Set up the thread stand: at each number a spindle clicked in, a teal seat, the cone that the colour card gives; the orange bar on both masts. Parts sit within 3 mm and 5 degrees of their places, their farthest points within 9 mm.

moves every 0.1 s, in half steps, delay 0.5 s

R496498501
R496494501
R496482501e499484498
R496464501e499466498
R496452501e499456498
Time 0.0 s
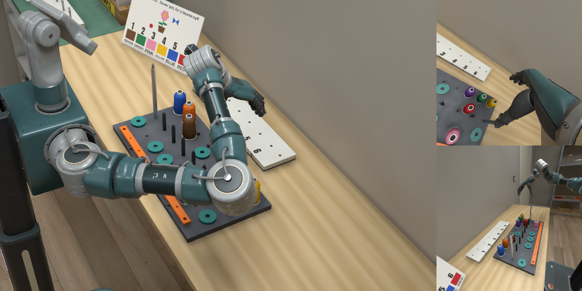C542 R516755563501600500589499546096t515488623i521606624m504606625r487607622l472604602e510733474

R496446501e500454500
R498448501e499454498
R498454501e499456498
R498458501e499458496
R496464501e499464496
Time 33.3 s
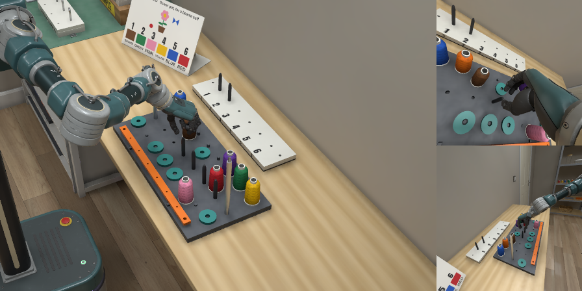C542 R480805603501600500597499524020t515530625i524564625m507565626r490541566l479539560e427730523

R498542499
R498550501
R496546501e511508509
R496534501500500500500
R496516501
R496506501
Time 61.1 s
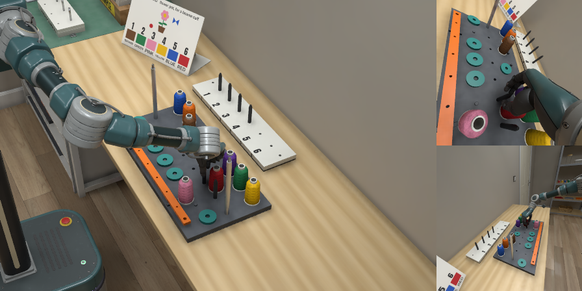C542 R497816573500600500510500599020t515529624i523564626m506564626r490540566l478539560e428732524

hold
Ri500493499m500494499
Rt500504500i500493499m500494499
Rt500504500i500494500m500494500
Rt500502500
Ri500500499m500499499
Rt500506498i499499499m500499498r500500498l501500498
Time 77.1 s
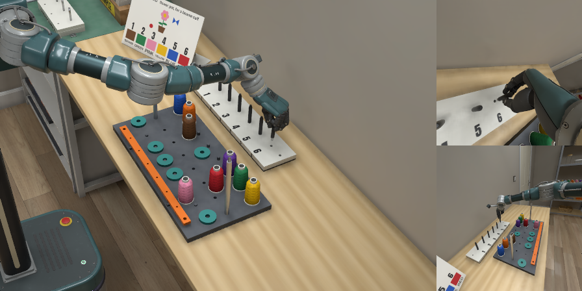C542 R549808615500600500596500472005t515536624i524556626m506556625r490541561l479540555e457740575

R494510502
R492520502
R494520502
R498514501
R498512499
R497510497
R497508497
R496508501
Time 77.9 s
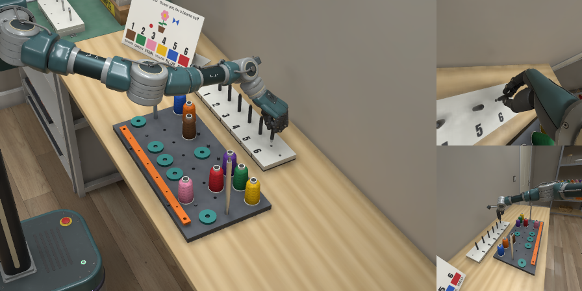C542 R548810615500600499596500472005t515536624i524556626m506556625r490541561l479540555e457741575

R495510504
R494510502
R494504500
hold
R496498501
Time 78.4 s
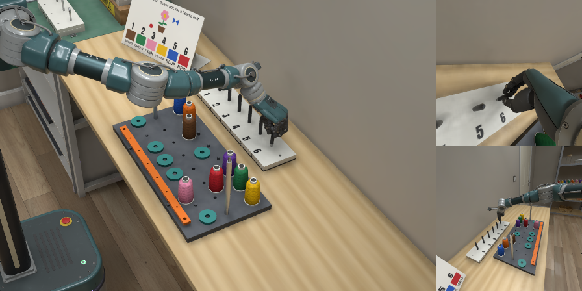C542 R549814614500600500596500472005t515536624i524556626m506556625r490541561l479540555e457743576

hold
R496498501
hold
hold
hold
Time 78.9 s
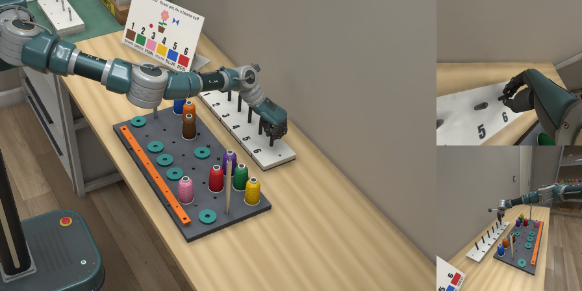C542 R548816615500600500596500472005t515536624i524556626m506556625r490541561l479540555e457744577

hold
hold
hold
R496496499t501502499i499498499m500499499
R496494499t499500500i500499500m500499500
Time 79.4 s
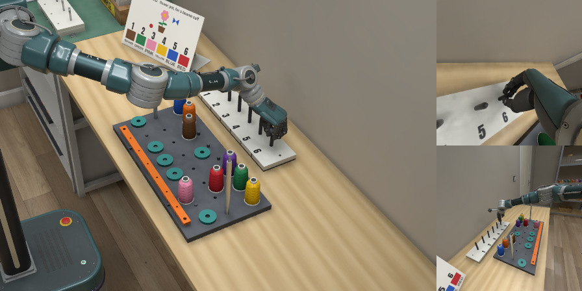C542 R548816615500600500596500472005t515536624i524556626m506556625r490541561l479540555e457744577

R496492501t500499500i500501500m500501500
R496488501t500499500i500502500m500502500
R496472501t500498500i500503500m500503500
R500456500t500497500i500504500m500504500
R506452498t500495500i500507500m500506500r500500502l500500502
R512458497i500505500
R517472495
R518486497r500500502l500500502
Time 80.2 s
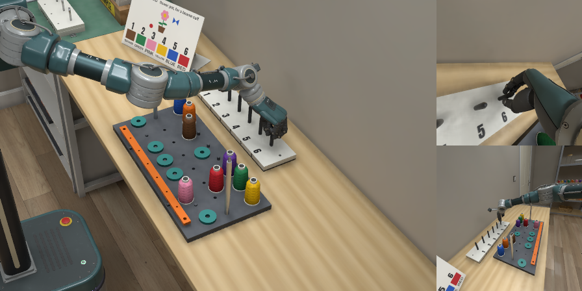C542 R548815614500600500596500472007t515535625i524557626m506557625r490541561l479540555e457744576

R508504498
R500514500r500500502
R494524500l500499501e500508513
R492530502r500499501
R492540500500500500500r500499501
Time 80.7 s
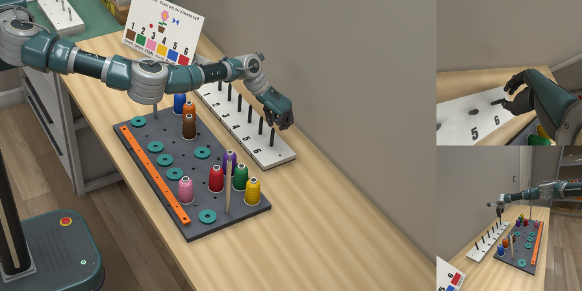C542 R551805614500600500596500472019t515530624i524564626m506564625r490541562l478540557e457740576

R491550498t500496501l501499501
R495550497r500500501
Rt502493502
R499548496t503492503
Rt503491504
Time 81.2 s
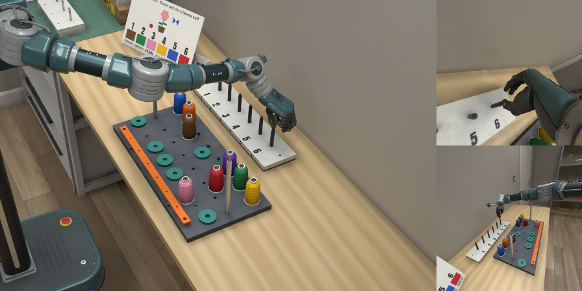C542 R553807614500600500596500472017t515532623i524564626m506564625r490541565l478540559e458741579

Rt504491504
Rt504490504
Rt505489504
Rt505488504
R495546497t505484504i500503500m500504500
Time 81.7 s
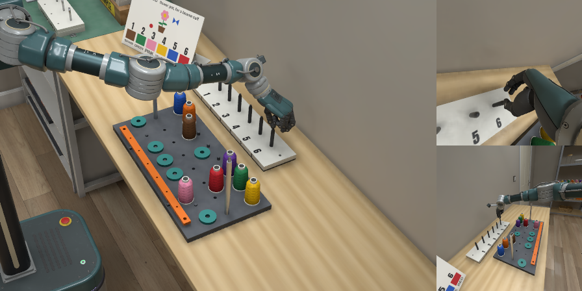C542 R552808614500600501596500472016t513533622i524564626m506564625r490540566l479539560e458742581

R495530497t506477502i500509500m500509500
R493508496t506468501i500514500m500514500
R483476486t505461499i500516500m500515500
R473434473t499482499m500511500
R456414448t496503499e482456405
R444428431t495512500e472460398
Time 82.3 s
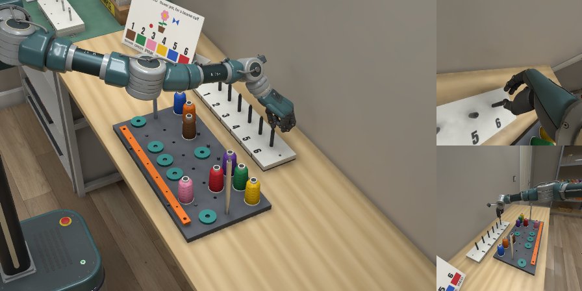C542 R552808614500600502596501472017t514533624i524565626m506565625r490540566l479539560e458742581

R442444423e468470405
R444452423e459478410
R444456423t500502500e451478412
R441456421
R441456420
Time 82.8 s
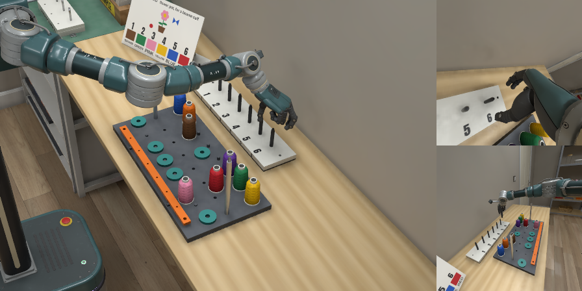C542 R548798607500600500596500472067t518501625i524583626m507583625r490540566l479539560e456736565

R441458420501500502500
R441460420
R441462420
R441462420
R441462420
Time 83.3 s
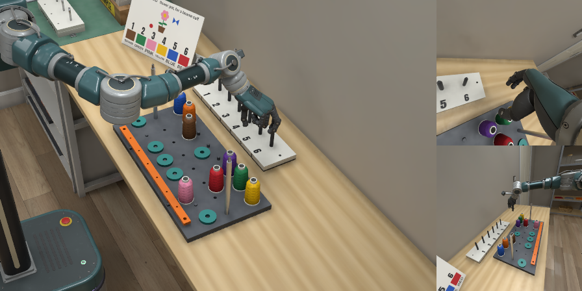C542 R533785586501600500596499472058t515510624i524583626m507583625r490540566l479539560e443729540

R441462420
R441468420
R440472418
R443486421e423498466
R459530447
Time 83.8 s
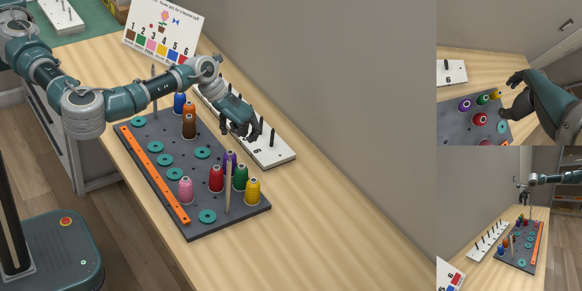C542 R517774564500600500596500472058t515510624i524583626m506583625r490540566l479539560e425724521

R481576478
R494600495
R498606501
R496604501
R496596501
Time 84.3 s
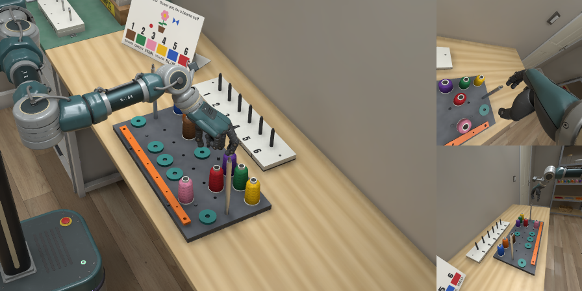C542 R502767541500600500596500472058t515510624i524583626m506583625r490540566l479539560e403722510

R496576501
R496554501
R496528501
hold
hold
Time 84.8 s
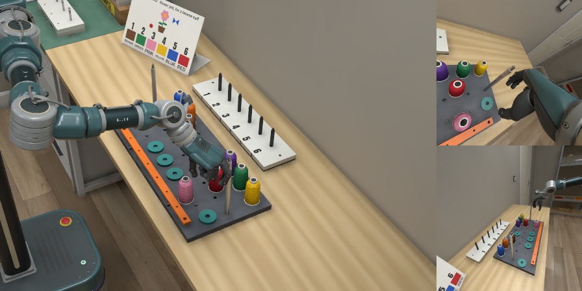C542 R500792538500600500596500472058t515510624i524583626m506583625r490540566l479539560e403721510

hold
hold
hold
hold
R499498502
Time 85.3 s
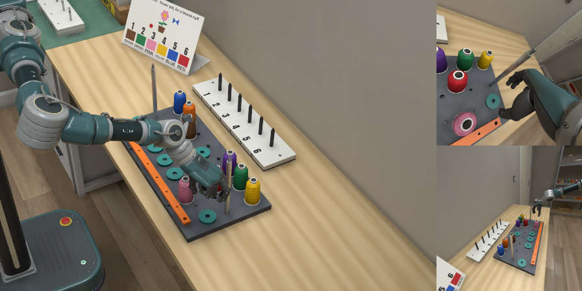C542 R500804538500600500596500472058t515510624i524583626m506583625r490540566l479539560e407722512

hold
hold
R498500501
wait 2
R499516502
R499536502
R499556502
R498568501
R498570501
R496562501
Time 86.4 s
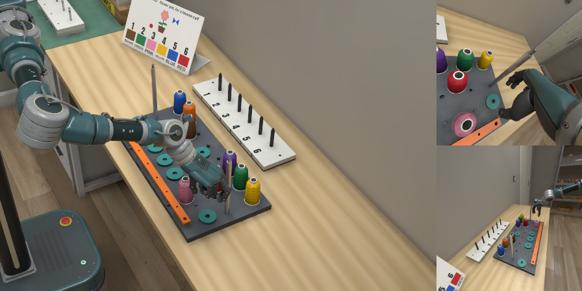C542 R500805538500600500596500472058t515510624i524583626m506583625r490540566l479539560e407722512

R494546502
R496528501
R496512501
hold
R498502501501500502500
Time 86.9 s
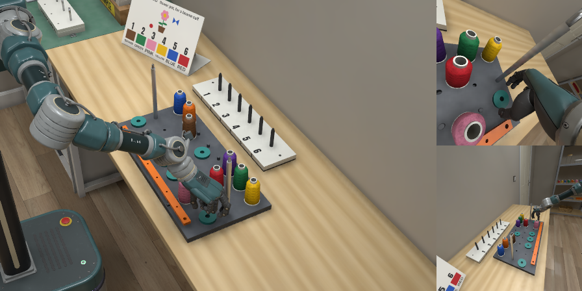C542 R500821538500600500596500472058t515510624i524583626m506583625r490540566l479539560e414725515

Ri499500500
hold
hold
Rt500505500i500495500m500495501
hold
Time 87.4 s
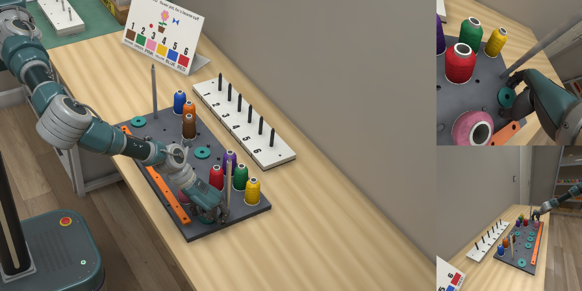C542 R500826539501600500596499472058t515510624i524583625m506583625r490540566l479539560e417726517

Rm500495500
Rt500504500i500495500m500495500
Rt500504500i500495500m500495500
Rt500504500i500495500m500495500
Rt500504500i500495500m500495500
Rt500501500i500498500m500499500
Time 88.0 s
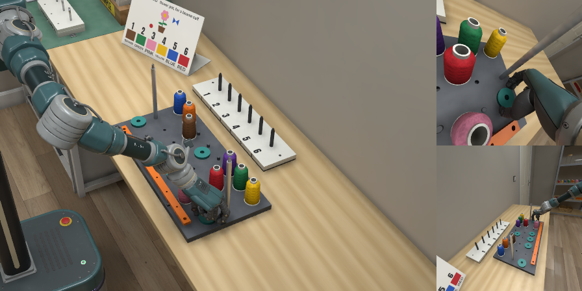C542 R501826539501600500596499472050t515514625i524579625m506580625r490540566l479539560e417727517

Rt500506499i500496499m500498499r500500499l500501499
Rt500509498i499495499m500497499r500500497l500500497
R494496502l501500497
R494482502i499494499m500495499r500500497l501500497
R493464504r500500497l501501497
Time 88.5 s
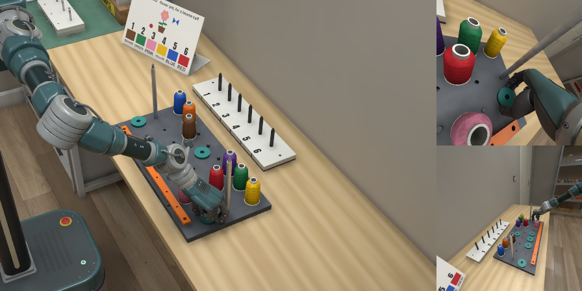C542 R501826538501600500596499472044t515517625i524576626m506576625r490540566l479539560e417727517

R486450508t501508499
R480436516500498500500t501509499r499500497l500500498
R471422523r499500497l500500498e454488478
R472420531500496500500e456492478
R474428539r500501497l500501498
R482444545500496500500
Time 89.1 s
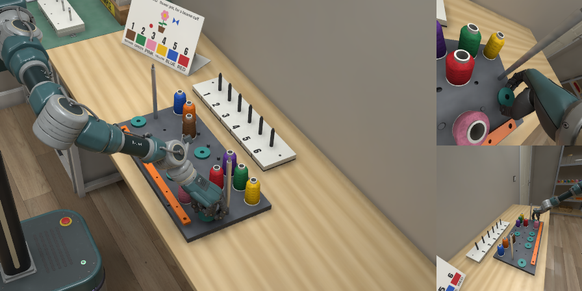C542 R500822539500600500596500472042t515518624i523575625m507575625r491540561l480540555e415725516

R492458550500496500500
R509464560500496500500r500501499l500501499
R529468569501494502500
R547472574501492502500
R562476576500492500500r500502499
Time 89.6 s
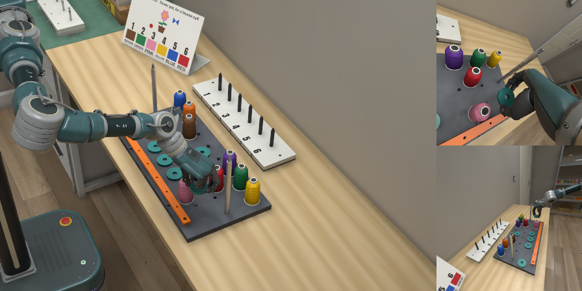C542 R493803546500600500597500475042t515518624i523575625m507575625r490541558l479540552e405722511

R571484577499492498500
R573492578499490498500
R575500576500490500500e580506560
R574504574499492498500
R575506576499492498500
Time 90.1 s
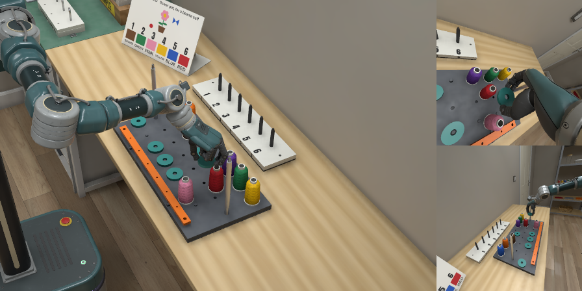C542 R500794564499600500598501480042t515518624i523575625m507575625r490542556l478542551e413724514

R572512575499492498500
R572514575501492498500
R571516577501492498500
R567518578499492498500e553518595
R563520577499494498500e546516599
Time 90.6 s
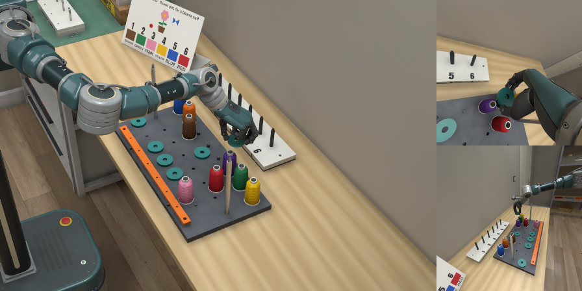C542 R521793584500600500599500488042t515518624i523575625m507575625r490543556l478542551e434727530

R551520568499496498500e533518590
R536518552499496498500e522518573
R519512530
R505502511
hold
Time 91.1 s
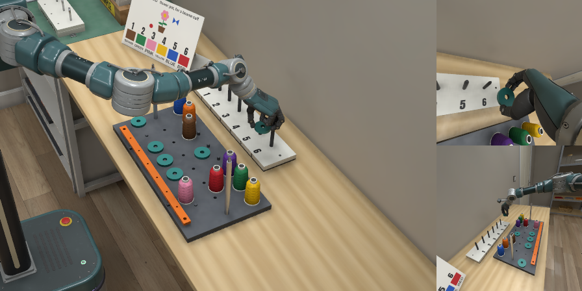C542 R541798605499600500600501496042t515518624i523575625m507575625r490543556l478542551e451731552

hold
R496498501
hold
hold
hold
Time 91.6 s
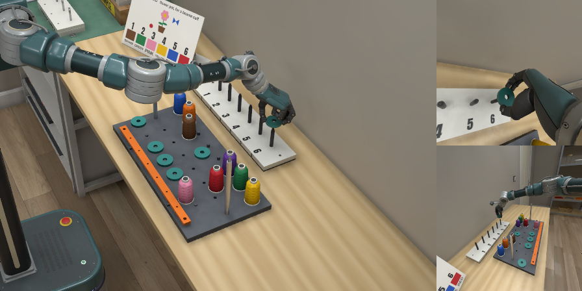C542 R549802615500600500600500498042t515518624i523575625m507575625r490543556l478542551e457734568

R496514501
R497530503
R497536503
R496532501
R496536499
R496546499i500496500m499496499
R497556503
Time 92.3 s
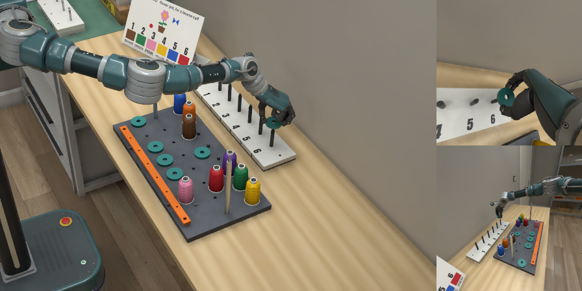C542 R549804615500600500600500498042t515518624i523575625m507575625r490543556l478542551e457735569

R497560503
R494548502
R494532502
R496514501
hold
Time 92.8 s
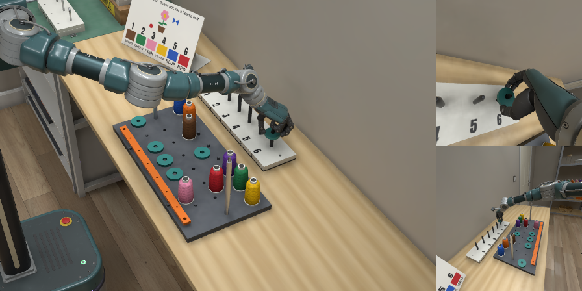C542 R549815615500600500600500498042t515518624i524575625m506575625r490543556l478542551e456740572

hold
hold
hold
hold
hold
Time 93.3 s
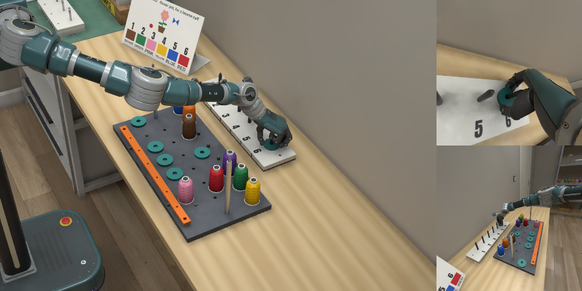C542 R549825615500600500600500498042t515518624i524575626m506575625r490543556l478542551e456747577

R494498502
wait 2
Rt501506499i500496499m500497499
R494496502t500502500i500499500m500499500
R494494502t500499500i500501500m500501500
R496490501t500499500i500501500m500501500
R496472501t500498500i500502500m500502500e503484495
R494450500t500497500i500503500m500502500e506470484
R487424498t500494500i500507500m500506500r500499502l500499501
R473410493500498500500r500498504l500499503
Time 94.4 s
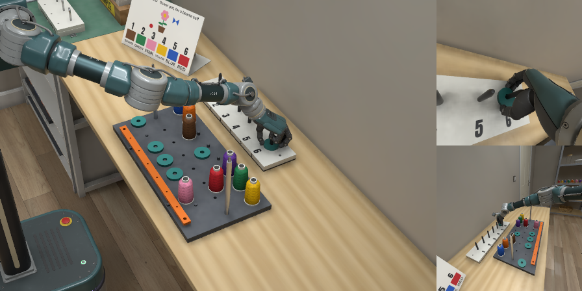C542 R549825615500600500600500498043t515518624i524575625m506576625r490543556l478542551e456747576

R442418488500494500500r500496505l500499503
R411440482501492502500r500498506l501499505
R394468479501490502500t501499500r500500504
R388488481501490502500r500501503l500500503e459482416
R386502480501488502500r500500502l500500502e457486425
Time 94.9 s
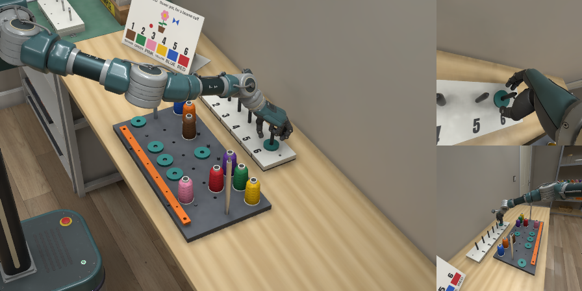C542 R548815615500600500600500498051t514514624i524579626m506579625r490543556l478541551e456740571

R386508480501488502500r500500502l500500502e455490432
R387510479501490502500m501500500
R392510482501490502500r500500501
R412508484499492502500l500499501
R438506489
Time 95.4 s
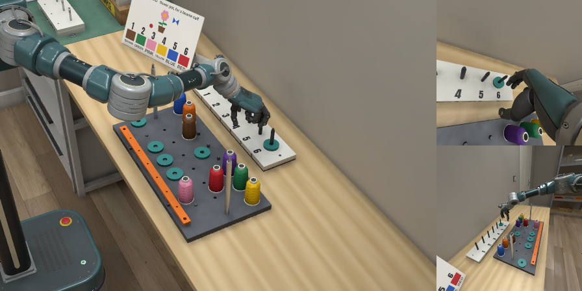C542 R526802610501600500600499505058t515510624i524583626m506583625r490541563l479540557e448732547

R468504497501498502500
hold
R496500501
hold
hold
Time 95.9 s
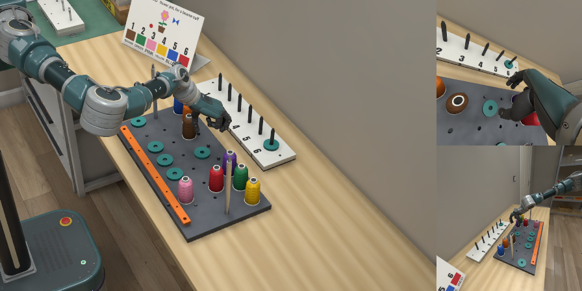C542 R498804605501600500599499514058t515510624i524583626m507583625r490540565l478539559e436730531

hold
hold
R500500500
hold
hold
hold
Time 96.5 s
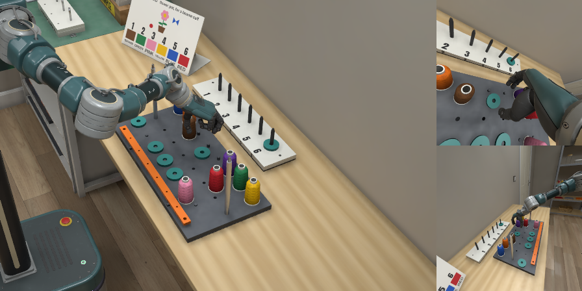C542 R494804605500600500599500515058t515510624i524583626m507583625r490540566l478539560e434730530

R499516502
R502534501499500498500
R502556501
R498568501
R496570501
R496562501e514518519
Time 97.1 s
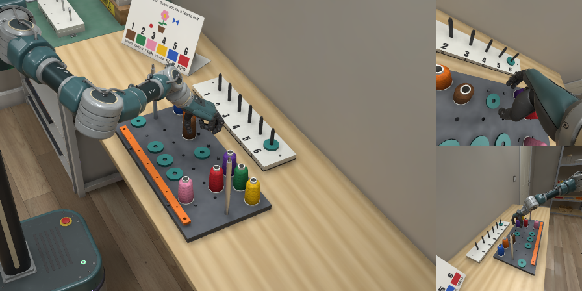C542 R495805604500600501599500515058t515510624i524583626m507583625r490540566l478539560e434730530

R496546501
R498528501
hold
R498502499
hold
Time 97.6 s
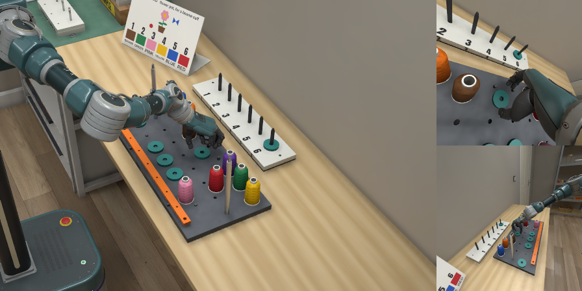C542 R495821605500600500599500515058t515510624i524583626m507583625r490540566l478539560e437735533

Rm499501501
hold
hold
Rt500506500i500495500m500495500
hold
Ri500495500
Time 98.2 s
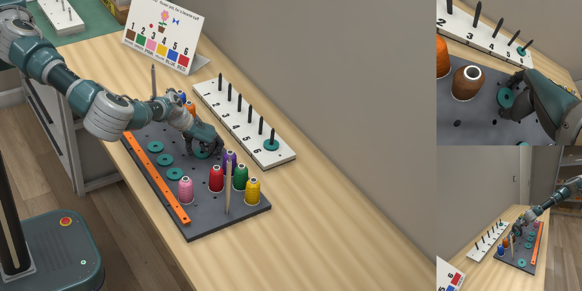C542 R496826605501600500599499515058t515510624i524583626m506583625r490540566l478539560e438737535

Rt500504500i500495500m500495500
Rt500504500i500495500m500495500
Ri500495500
Rt500499500i500494500m500501500
Rm500501500
Rt500502500i499498500m500499500
Rt500508499i499497499m500496499r500500499l501501498
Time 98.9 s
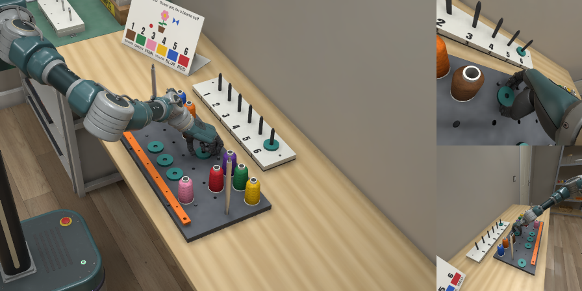C542 R496827605501600501599499515046t515517624i524579626m506577625r490540566l478539560e438737535

Rt501511499i499496499m500495499r500500497
Rl501501497
R496494501i499495499r500500497
R496480501t500508499r500500497l500500498
R499454504l500500498
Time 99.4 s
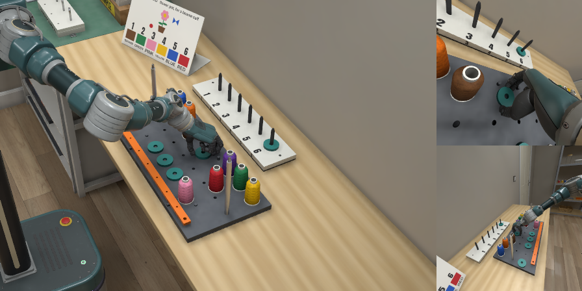C542 R496826605501600501599499515045t515516624i524576626m506576625r490540566l478539560e438737535

R499428511500498500500r499500497l500500498
R501420531500496500500
R505426559498494501500i500495500r500501497l500501498
R512438582498494501500
R514454596500492500500e547492559
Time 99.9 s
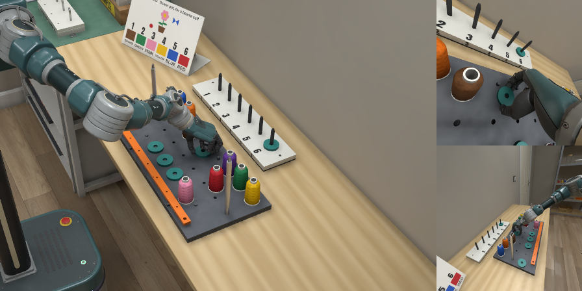C542 R495824605500600500599500515042t515518624i523576625m506575625r491540561l479540556e438737535

R514466602500490500500r500501498l500501498
R514474602500490500500
R512482603500490500500
R512486605499490498500r499501499
R512488605499488498500
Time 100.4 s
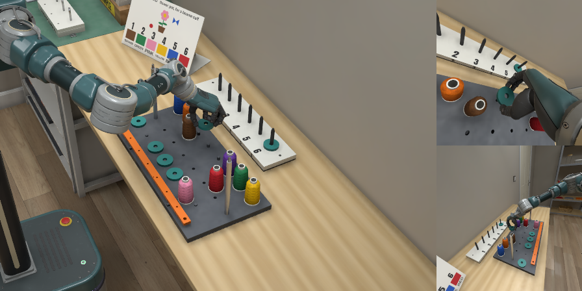C542 R498805619500600500598500519042t515518624i524576626m506575625r490541558l479541553e441733538

R512488605502488499500e528502588
R515490606502490499500e523502591
R515494606499490498500e518504597
R512498605499490498500e512508597
R511500601501492498500e506510596
